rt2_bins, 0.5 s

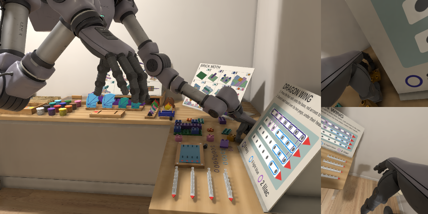R 451 -330 308, 0 0 -100, 100 0 0, 96, tips 15 -12 123, 26 105 124, 5 106 125, -16 106 122, -40 102 103. L 616 311 -3, 0 1 -100, -77 -63 0, 24, tips 16 -19 108, 23 -73 109, 5 -44 74, -11 -40 66, -27 -38 60. Base. Camera 785 -767 414, -46 85 -25, 88 48 -1

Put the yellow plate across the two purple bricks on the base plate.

0 128 128 128 128 128 128 0 128 128 128 128 128 128 128 128 128 128 128 128 128 128 128 128 128 127 128 128 128 213 128 124 128 128 132 128 128 128 128 128 128 128 128 128 128 128 128 128
